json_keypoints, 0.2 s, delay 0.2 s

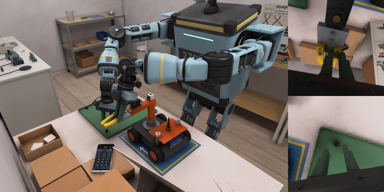R 558 -193 852, 21 12 -97, 51 -86 0, 31. L 601 2 1025, 34 0 -94, 0 100 1, 13. Base. Camera 945 579 1517, -55 -66 -51, -76 65 -2
{"right": {"points": [532.5, -208.1, 968.1, 545.1, -171.3, 851.8, 570.8, -215.0, 851.8]}, "left": {"points": [560.7, 1.8, 1138.0, 601.5, 18.8, 1025.2, 601.3, -14.4, 1025.0]}, "base": [0.0, 0.0, 0.000]}

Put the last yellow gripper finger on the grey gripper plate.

{"left": {"points": [560.7, 1.1, 1137.7, 601.4, 25.8, 1024.9, 601.1, -22.9, 1024.6]}, "base": [-0.1, 0.1, 0.000]}
